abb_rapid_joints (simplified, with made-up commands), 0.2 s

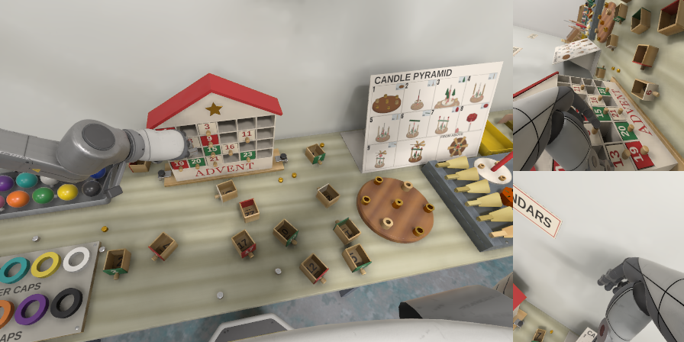R joints 84 76 -31 91 -98 103 -148, 578 -325 581, 0 0 -100, 100 0 0, 104, tips 9 -10 133, 25 112 135, 7 113 135, -11 113 131. L joints 92 61 -126 119 -27 -21 71, 583 108 172, 63 1 -78, -1 100 0, 34, tips 13 -16 134, 17 -85 135, 7 -47 80, -11 -43 71. Torso joints 749. Base. Camera 127 -14 660, 59 -11 -80, -18 -98 0
T_ROB_R: MoveAbsJ [84.0,76.4,-31.4,91.2,-98.3,103.2,-148.5], v10, fine, tool0;
T_ROB_R: g_MoveTo 103.7;
T_ROB_R: Set_thumb [8.8,-10.0,133.1];
T_ROB_R: Set_index [24.9,112.2,134.9];
T_ROB_R: Set_middle [6.5,112.7,135.3];
T_ROB_R: Set_ring [-11.4,113.1,131.3];
T_ROB_L: MoveAbsJ [92.5,61.0,-126.1,119.0,-27.4,-21.5,70.5], v10, fine, tool0;
T_ROB_L: g_MoveTo 33.9;
T_ROB_L: Set_thumb [12.8,-15.6,134.0];
T_ROB_L: Set_index [17.2,-84.8,135.2];
T_ROB_L: Set_middle [7.1,-46.6,79.8];
T_ROB_L: Set_ring [-10.6,-43.3,71.3];
Set_torso [749.4];
Set_base [0.0,0.0,0.0];

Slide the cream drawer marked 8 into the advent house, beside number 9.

T_ROB_R: MoveAbsJ [84.0,76.3,-31.5,91.1,-98.3,103.2,-148.5], v10, fine, tool0;
T_ROB_L: MoveAbsJ [92.4,60.9,-126.0,118.7,-27.3,-21.7,70.6], v10, fine, tool0;
T_ROB_L: g_MoveTo 34.2;
T_ROB_L: Set_thumb [13.0,-15.2,133.8];
T_ROB_L: Set_index [16.0,-85.5,135.2];
T_ROB_L: Set_middle [7.1,-46.7,79.9];
T_ROB_L: Set_ring [-10.6,-43.3,71.4];
Set_base [0.1,0.0,0.0];
